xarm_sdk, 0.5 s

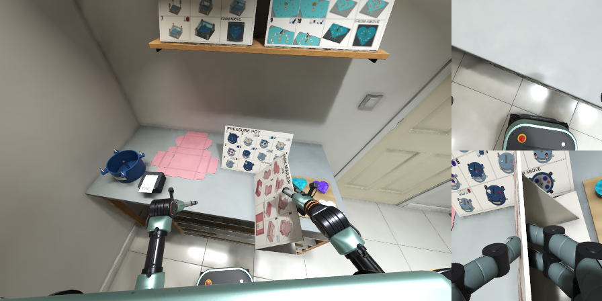R 436 -308 1052, 77 6 -63, -19 -93 -33, 0, tips 0 -11 143, 12 3 145, -12 2 144. L 440 205 928, 41 -1 -91, 13 -99 7, 126, tips 0 75 145, 12 -74 147, -12 -74 147. Base. Head -3 48. Camera 130 -6 1676, 67 -3 -74, -5 -100 0
right.set_servo_cartesian([435.8, -308.3, 1052.2, -152.9, -44.5, -31.6])
right.set_gripper_position(0)
right.move_thumb(0.0, -11.0, 142.9)
right.move_index(11.5, 3.3, 145.3)
right.move_middle(-11.5, 2.2, 144.4)
left.set_servo_cartesian([439.6, 205.4, 928.3, 175.8, -23.9, 9.2])
left.set_gripper_position(850)
left.move_thumb(0.0, 75.1, 145.4)
left.move_index(11.5, -74.1, 146.5)
left.move_middle(-11.5, -74.1, 146.5)
base.move(0.0, 0.0, 0.0)
head.move(-2.9, 48.0)

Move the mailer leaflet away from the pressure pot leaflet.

right.set_servo_cartesian([433.2, -320.0, 1046.1, -151.4, -44.0, -32.7])
right.move_thumb(0.0, 10.6, 131.0)
right.move_index(11.5, -16.3, 133.7)
right.move_middle(-11.5, -16.5, 133.5)
base.move(0.0, 0.1, 0.0)
